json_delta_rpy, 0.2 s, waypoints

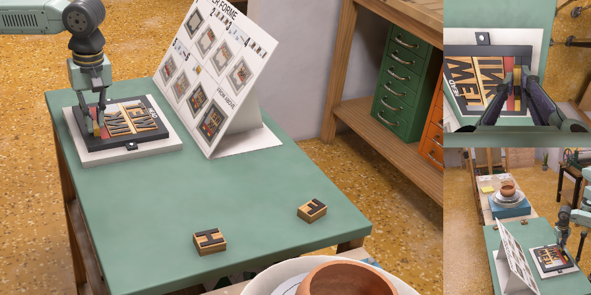R 526 148 67, 0 1 -100, -100 8 0, 13. Base. Camera 253 -916 713, 41 73 -55, 88 -47 4

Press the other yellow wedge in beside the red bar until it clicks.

{"arm": {"position": {"x": -0.1, "y": 0.7, "z": -6.5}, "rotation": {"roll": -0.8, "pitch": -0.2, "yaw": 0.0}, "grip": 0.00}, "base": {"forward": -0.2, "left": 0.0, "turn_left": 0.0}}
